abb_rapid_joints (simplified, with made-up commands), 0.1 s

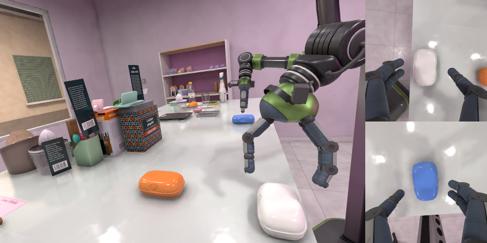R joints 61 -15 114 41 -104 80, 283 -431 81, 6 -6 -100, -70 -71 0, 89, tips 0 -53 145, 12 52 147, -12 52 147. L joints -16 14 79 9 -43 135, 668 89 91, 37 22 -90, 66 -74 9, 88, tips 0 53 146, 12 -52 146, -12 -52 146. Torso joints 816. Camera 923 284 264, -37 -90 -23, -90 41 -12
T_ROB_R: MoveAbsJ [61.0,-15.3,114.5,41.0,-103.5,80.4], v10, fine, tool0;
T_ROB_R: g_MoveTo 88.5;
T_ROB_R: Set_thumb [0.0,-53.4,145.3];
T_ROB_R: Set_index [11.5,52.2,146.6];
T_ROB_R: Set_middle [-11.5,52.2,146.6];
T_ROB_L: MoveAbsJ [-15.6,14.4,78.9,9.2,-42.8,135.2], v10, fine, tool0;
T_ROB_L: g_MoveTo 88.4;
T_ROB_L: Set_thumb [0.0,53.5,145.7];
T_ROB_L: Set_index [11.5,-52.0,146.3];
T_ROB_L: Set_middle [-11.5,-52.0,146.3];
Set_torso [816.3];

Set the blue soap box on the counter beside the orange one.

T_ROB_R: MoveAbsJ [60.6,-15.5,110.2,40.4,-99.7,77.9], v200, fine, tool0;
T_ROB_R: Set_thumb [0.0,-53.5,145.9];
T_ROB_R: Set_index [11.5,52.9,147.0];
T_ROB_R: Set_middle [-11.5,52.9,147.0];
T_ROB_L: Set_thumb [0.0,54.0,145.1];
T_ROB_L: Set_index [11.5,-52.3,146.3];
T_ROB_L: Set_middle [-11.5,-52.3,146.3];
